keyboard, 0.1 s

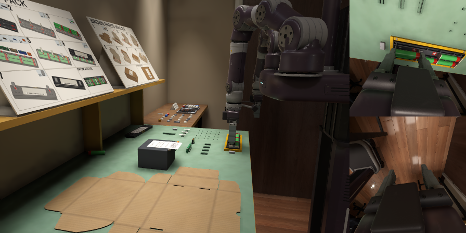R 502 330 1624, 0 100 1, 22 -1 98, 72. L 256 336 1149, 0 100 -1, 23 1 97, 64. Base. Camera 384, 0 21 98, 100 -1 0

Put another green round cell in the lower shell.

L> f2 x10
